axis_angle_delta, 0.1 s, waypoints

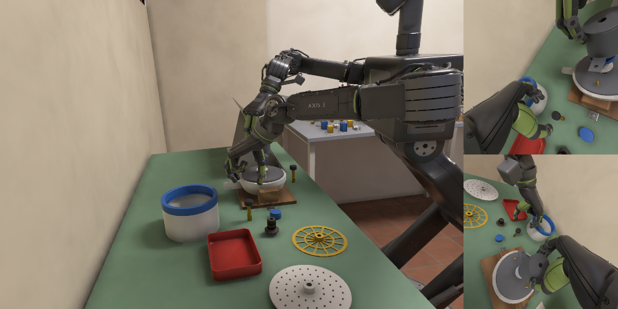R 483 69 199, 0 0 -100, 72 70 0, 48, tips 15 15 124, 24 78 126, 6 79 126, -10 42 56, -22 42 51. L 532 245 130, 1 0 -100, -90 43 -1, 55, tips 15 -12 125, 24 -82 126, 6 -82 125, -10 -40 66, -21 -39 60. Base. Camera 519 1033 457, 6 -95 -31, -100 -4 -7

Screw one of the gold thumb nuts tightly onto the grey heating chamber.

right position: 0.0 0.0 -0.7; rotation: 0.75 0.66 -0.09 0.5; gripper: 3.4; thumb: 0.1 2.3 -0.5; index: -0.1 -1.0 -0.1; middle: 0.0 -1.2 -0.2; ring: 0.0 -0.1 0.0; little: 0.0 0.0 0.0
left rotation: -0.37 0.19 -0.91 0.5; gripper: 5.6; thumb: 0.0 0.0 0.0; index: 0.0 0.0 0.0; middle: 0.0 0.0 0.0; ring: 0.0 0.0 0.0; little: 0.0 -0.1 -0.2
base: 0.1 0.0 0.0
